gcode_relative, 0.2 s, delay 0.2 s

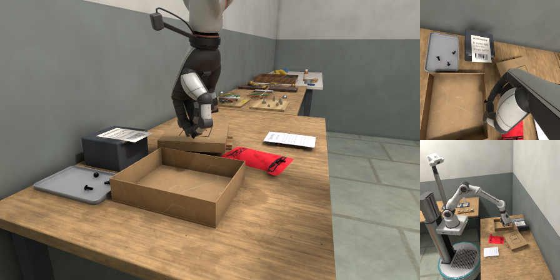R 650 95 93, -41 17 -90, 82 -37 -44, 0, tips 25 56 154, 27 76 156, 9 64 89, -14 60 80, -31 59 73. Base. Camera 303 551 283, 54 -78 -33, -82 -57 1

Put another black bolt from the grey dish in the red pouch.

G91 G1 X-16.7 Y-17.7 Z-1.9 A-2.8 B-0.6 C-7.8 S0.0
